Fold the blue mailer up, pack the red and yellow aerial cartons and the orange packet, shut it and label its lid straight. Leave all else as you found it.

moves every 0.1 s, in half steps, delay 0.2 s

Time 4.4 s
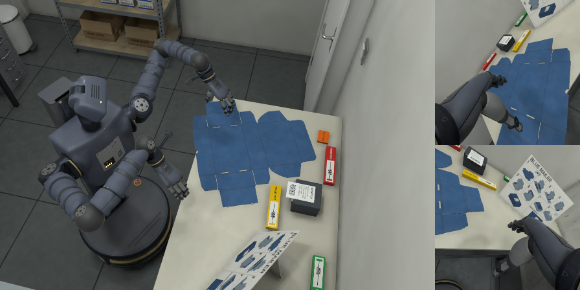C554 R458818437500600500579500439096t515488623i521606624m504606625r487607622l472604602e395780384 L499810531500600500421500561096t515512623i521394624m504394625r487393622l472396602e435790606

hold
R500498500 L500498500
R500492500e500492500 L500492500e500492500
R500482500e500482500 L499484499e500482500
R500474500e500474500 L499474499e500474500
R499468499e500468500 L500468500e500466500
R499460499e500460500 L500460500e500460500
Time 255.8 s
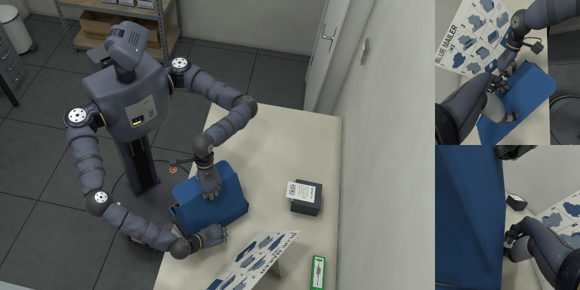C554 R496843398516593533587471539012t515533625i521560625m504560626r488561622l473563609e400781398 L485799424486593534464463586056t515489624i521418625m504418626r487417622l473415609e526769494

L477534534472500488500
L480532531468500487500i501500500
L484530527468500487500
L487526521468500487500
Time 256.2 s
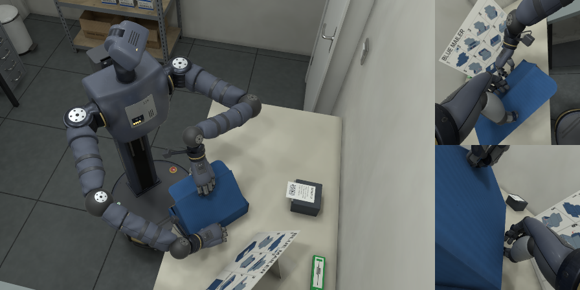C554 R496843398516593533587471539012t515533625i521560625m504560626r488561622l473563609e400781398 L480808432494599514461485591056t515489624i521418625m504418626r487417622l473415609e530774501

L490520515468500487500
L493518510468502487500e510516521
L496518507466500485500i500501500
L497518506466500485500
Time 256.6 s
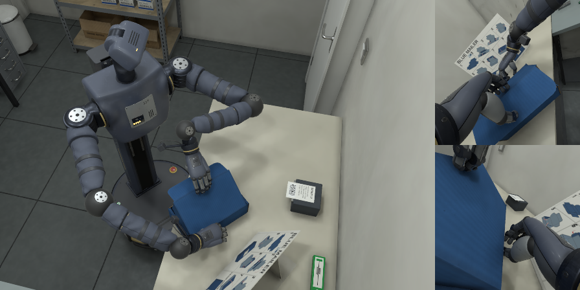C554 R496843398516593533587471539012t515533625i521560625m504560626r488561622l473563609e400781398 L478813435504599489461512591056t515489624i521417625m504418626r487417622l473415609e533780506

L501520501468500487500
L507522496472500488500
L514528483
L522536468501500499500
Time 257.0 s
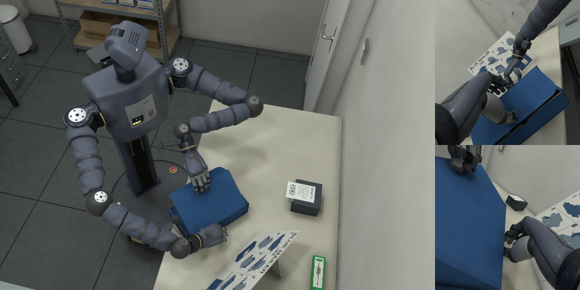C554 R496843398516593533587471539012t515533625i521560625m504560626r488561622l473563609e400781398 L478816435514593465464538585056t515489624i521418625m504418626r487417622l473415609e534785510

L522540468511500503500e501500501
L514538478514500506500
Ri501500500 L509524489t500496500
Lt500493500i499502500m500501499r500506500l500506500
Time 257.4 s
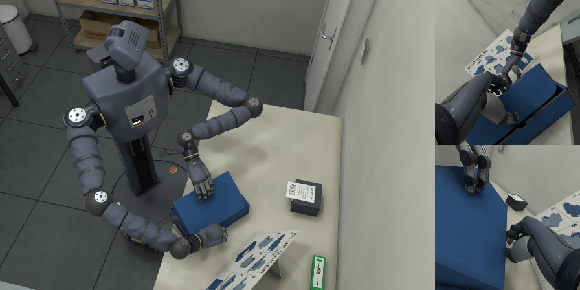C554 R496843398517593533587471539012t514533624i521560625m504560626r488561622l473563609e400781398 L481823430514593466464536586060t515493624i521417625m504418626r487417622l473415609e534788512

Rt501500500 L504506496501498501500t500488500i500504500m500502500
L504504496
hold
Lm500502500
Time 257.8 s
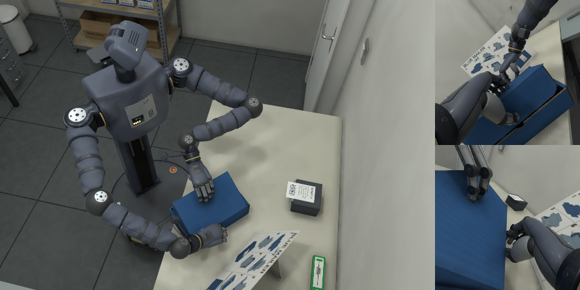C554 R496843398517593533587471539012t514533624i521560625m504560626r488561622l473563609e400781398 L482825429513594468463534587061t515494624i521418625m504418625r487423622l473420609e534788512

hold
L503506500
Rt502500500 L503516503501500499500
L503526509
L507524513513500504500
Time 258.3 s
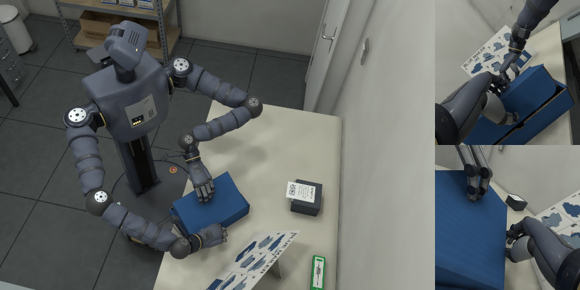C554 R496843398517593533587471539012t514533624i521560625m504560626r488561622l473563609e400781398 L482825429513594468464534587060t515493624i521418625m504418625r487423622l473421609e534789512

L514516514527500510500t499492500i499503500m500503500
Rt501499500i500499500 L511514511535498513500m500503500
Rt500499500 L506518509537498515500t500496500i499502500
Rt499500500 L500528506532500513500t500496500i500503500m500504500r500502499l500503500e497490489
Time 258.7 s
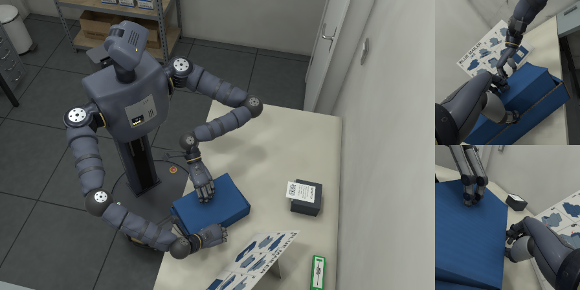C554 R496843398517593533587471539012t516534624i521561626m504560626r488561622l473563609e400781398 L482828431511596473464529588056t516489625i522419625m504418625r487423622l473421609e535789513

L500536503524500510500t500498500i500502500e496498490
L500528503514500506500r500502500
L500508503t500503500i500497500m500499500r500493500l500493500
L499470504t500504499i500495500m500498500r500492500l500492500
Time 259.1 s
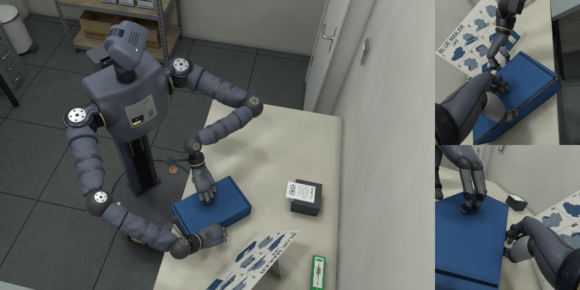C554 R496843398516593533587471539012t516533624i521560626m504560626r488561622l473563609e400781398 L482833433502600495462505592051t515485625i521421625m504418625r487424621l473423609e534787511

L500432503t500505499
L500438500t500502500i500498500
L499474501l500499500
Li500501500
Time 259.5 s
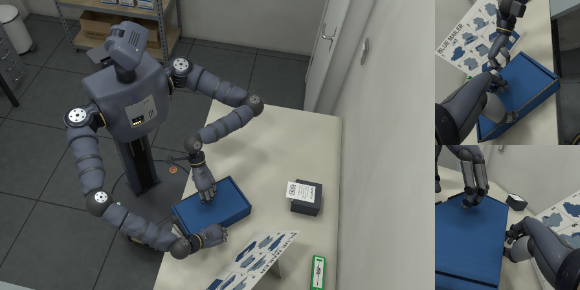C554 R497843398516593533587471539012t515533624i521560626m504560626r488561622l473563609e400781398 L483827434500600499462501592056t515489624i521417625m504417625r487418621l473416609e534783511

Lt500499500
hold
hold
hold
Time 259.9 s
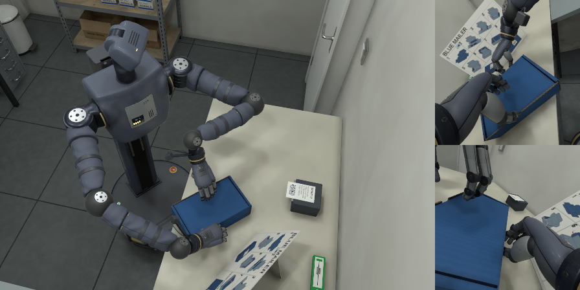C554 R496843398516593533587471539012t515533624i521560626m504560626r488561622l473563609e400781398 L482824434500600500462500592057t515489624i521418625m504417625r487417621l473415609e535782510

L501500499
L503500500
hold
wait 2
Li500499500
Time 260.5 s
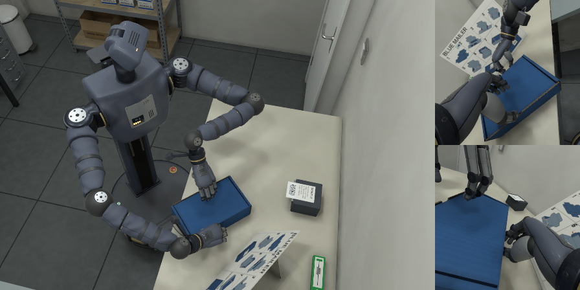C554 R496843398516593533587471539012t515533624i521560626m504560626r488561622l473563609e400781398 L483824434500600500462500592056t515489624i521418625m504417625r487417621l473415609e535782510

Lt500505501i501495501m500497501r500505499l500501500
Lt500513501i502485501m501490501r501522491l502515499
Lt500515500i502483500m502483500r502540468l505537487
Lt500516498i502486498m502481499r502534452l506544463
Lt500511498i501493499m501487499r502517461l503526456
Lt500507498r501503482l500507468
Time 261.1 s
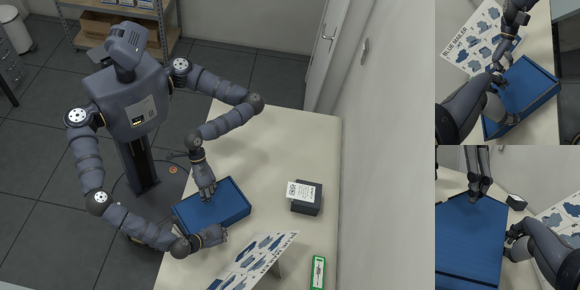C554 R496843398516593533587471539012t515533624i521560626m504560626r488561622l473563609e400781398 L483824434500600500462500592080t515501625i523403626m505407626r488444608l475435607e535782510

Li500498499l500498488
Li500498499r500499495l501499495
Lt500501500r500499496
Li500499500r500500498
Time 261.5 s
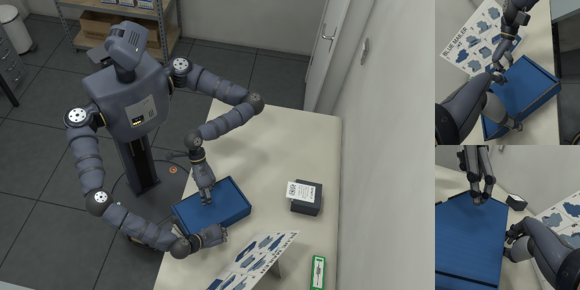C554 R496843398516593533587471539012t515533624i521560626m504560626r488561622l473563609e400781398 L483824434500600500462500592096t515511623i524396625m506394625r490461570l478461562e535782510

R500490500t500494500i500506500m500506500r500506500l500506500 L507496502499498499500t500488501i500510501m500506500r500500499
R502466493t500491500i500509500m500509500r500509500l500509500 L530484505496488493500t500483501i500516501m500512500
R500444489499500501500 L555478508490480487500t500485501i500514500m500512500e511484523
R495440489494502503500 L571482512486476483500t500487500i500512500m500512500e515486533
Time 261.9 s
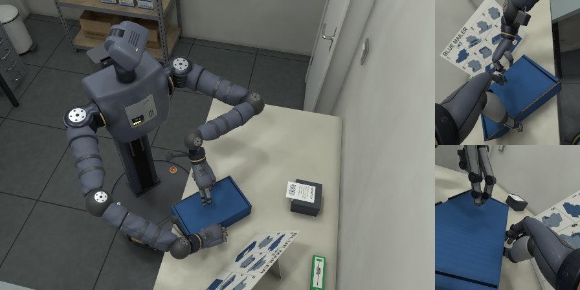C554 R496842398516593533587471539014t515532624i521561626m504562626r488562622l473564609e400781398 L483824434500600499461501592096t515509624i524397625m506396625r490460567l479461560e535782511

R486450494491502506500 L579490515485474481500t500487500i500513500m500512500e516494540
R477464500489502508500 L580494517485474481500t500489500i500513500m500512500e515500541
R473472501486502511500 L582494518485474479500t500489500i500512500m500512500e514498540
R467478504483502514500 L582496521485474479500t500491500i500505500m500512500e512502541
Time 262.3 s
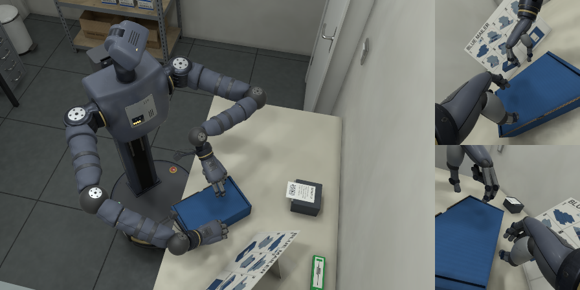C554 R496832396515594530588473539029t515525624i521569626m504569626r488569622l473571609e397772397 L496821436511599492449512585064t515492624i524415625m506410625r490460566l479461559e538779517

R465478504483502514500 L582496521485476479500t500498500i500505500m500506500e509502538
R465480504483502514500 L580500522483476480500t500498500m500505500e507504535
R465482504481504515500 L579500521482474479500i500501500m500501500
R467480504481504515500 L578504519483474480500t500501500i500501500
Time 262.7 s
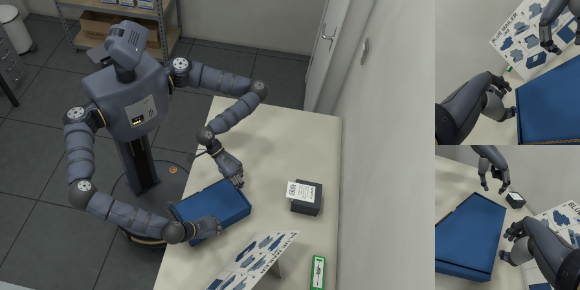C554 R488826396506598518591487540030t515525624i521569626m504569626r488570622l473571609e392760396 L517819440530594484436532570037t515479624i524428625m506427625r490460566l479461559e540779526

R469482505484502513500 L576510518483474483500t500499500m500501500
R472484508486502511500 L573512515482472481500t500494499i500503499m500503499r500500499l500500499
R470486515487502510500 L569514514482472481500t500499500i500500501m501500500r500499500l500501500e498516507
R464490532490500507500 L566516511483474483500t500500501i500499500m500501500r500500501e497512500
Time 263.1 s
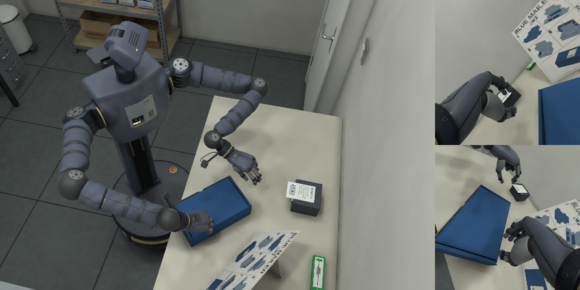C554 R480822396496600505592502538030t515525624i521569626m504569626r488570622l473571609e388748397 L535820444546586480430550551035t515479624i524430625m506428625r490460566l479461559e541782533

R463494539493500504500 L566520508485474481500t500501500r500500501l500500501
R477496525 L562524507485474481500
L562532504488478481500
R500502500500500503500 L561552497492486486500
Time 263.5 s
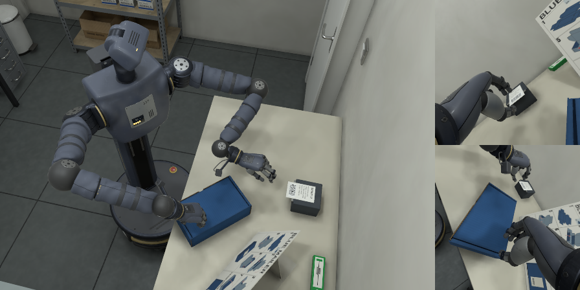C554 R473820402491600497592510537030t515525624i521569626m504569626r488570622l473571609e384738400 L550823447562576480429565529032t515477625i524430625m506430625r490460566l479461560e541786534

L551562492496494493500e492524489
L527538496
L506510500
hold
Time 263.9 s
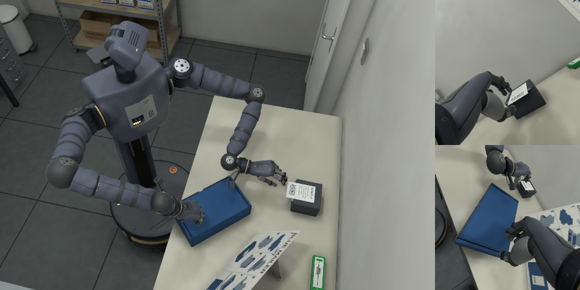C554 R472820403490599496592511537030t515525624i521569626m504569626r488570622l473571609e383737400 L563833447571568483434573517032t515476624i524430625m506430625r490460567l479461560e539792531

hold
hold
hold
R503498500
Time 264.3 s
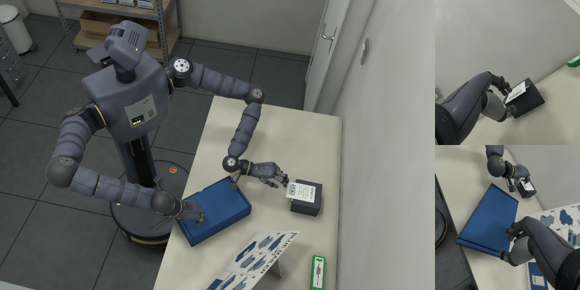C554 R472819403490599496592511537030t515525624i521569626m504569626r488570622l473571609e384737400 L564834447571568483434573517032t515476624i524430625m506430625r490460567l479461560e539792531

hold
hold
hold
L518508493
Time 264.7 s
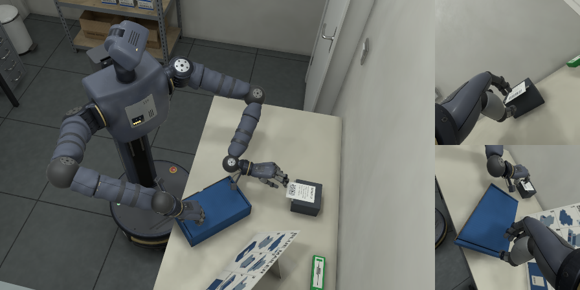C554 R472819403490599496592511537030t515525624i521569626m504569626r488570622l473571609e384737400 L564834447571568483434573517032t515476624i524430625m506430625r490460567l479461560e539792531

L537516486500498500500
L543514486
L537506489
R500500500 L520500495
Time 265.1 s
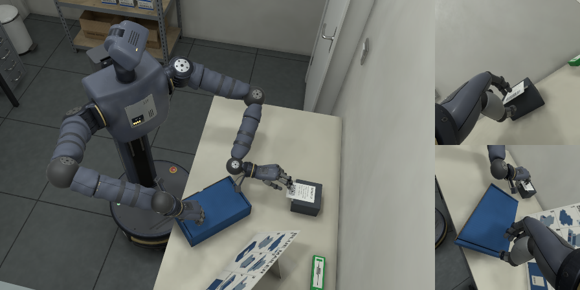C554 R472819403490599496592511537030t515525624i521569626m504569626r488570622l473571609e384737400 L569836445571568483434573516032t515476624i524430625m506430625r490460567l479461560e538793530

hold
hold
L500500500t500497500i500503500m500503500
Lt500496500i500504500m500504500
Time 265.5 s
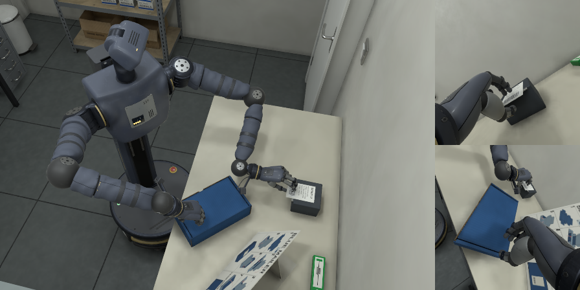C554 R472819403490599496592511537030t515525624i521569626m504569626r488570622l473571609e384737400 L573837444571568483434573516032t515476624i524430625m506430625r490460567l479461560e538793530

Lm500504500
Lt500497500i500504500m500504500
Lt500497500i500504500m500504500
Lt500497500i500504500m500504500
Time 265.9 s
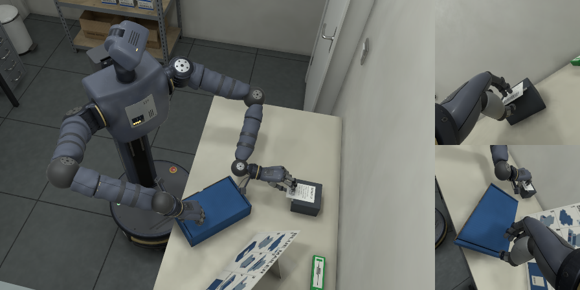C554 R472819403490599496592511537030t515525624i521569626m504569626r488570622l473571609e384737400 L573837444571568483434573516024t515473624i524434625m506434625r490460567l479461560e538793530

Lt500497500i500504500m500504500
Lt500497500i500504500m500504500
Lt500497500i500504500m500504500
Lt500497500i500504500m500504500
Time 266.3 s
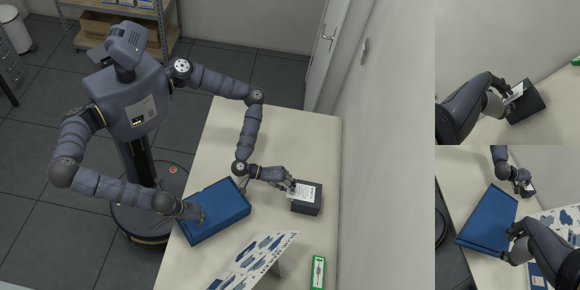C554 R472819403490599496592511537030t515525624i521569626m504569626r488570622l473571609e384737400 L573837444571568483434573516015t515469624i524439625m506439625r490460567l479461560e538793530

Lt500497500i500504500m500504500
Lt500497500i500504500m500504500
Lt500496500i500505500m500505500
Li500505500m501500500
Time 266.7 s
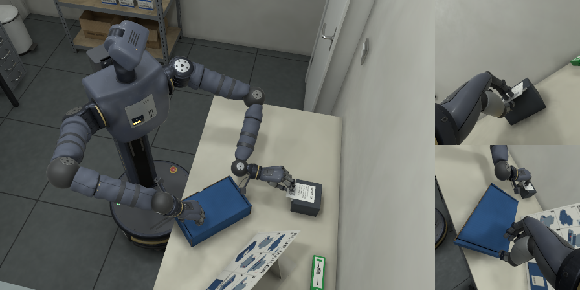C554 R472819403490599496592511537030t515525624i521569626m504569626r488570622l473571609e384737400 L573837444571568483434573516007t515466624i524444625m506444625r490460567l479461560e538793530

Lt500493498i499503499m500504498r500500499l500500499
Lt502478491i497509495m499511494r500500497l500500498
Lt504465482i496516491m498518490l501500497
Lt505465480i496519490m498520488r500500497
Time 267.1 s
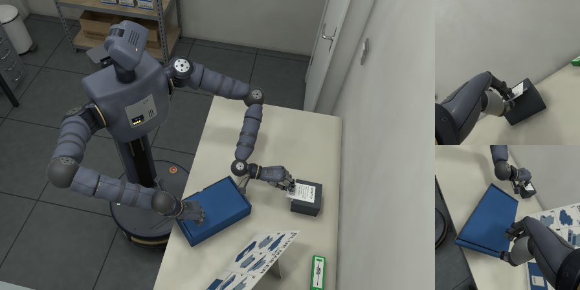C554 R472819403490599496592511537030t515525624i521569626m504569626r488570622l473571609e384737400 L573836444571568483434573516004t515465625i524446626m506445626r490460566l479461560e538793530

Lt504470483i494519490m498521487r500500497l501499497
Lr500500497
Lt504472484i496520490r500500497l500500498
Lr500500497l500500498
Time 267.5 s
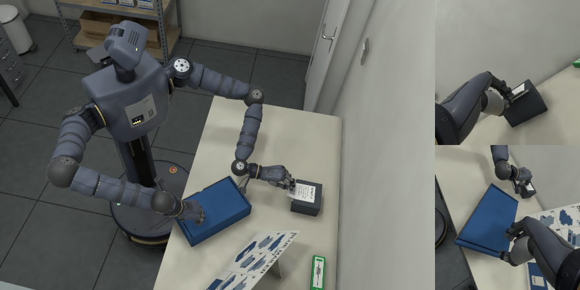C554 R472819403490599496592511537030t515525624i521569626m504569626r488570622l473571609e384737400 L573835444572567483434574515000t515457622i523446625m507445625r490460562l479460556e538793530

Ll500500498
L499510501r500499497l500499498
L494502503
L487492504
